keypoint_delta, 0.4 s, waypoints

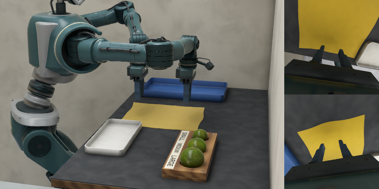R 174 522 1740, 0 100 1, -23 1 -97, 46. L -9 525 1783, 1 100 0, -23 1 -97, 46. Base. Camera 606, 0 28 96, 100 0 0

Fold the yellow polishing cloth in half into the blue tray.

R502572501500499501500500501 L500570502499501501500501500 B500500500
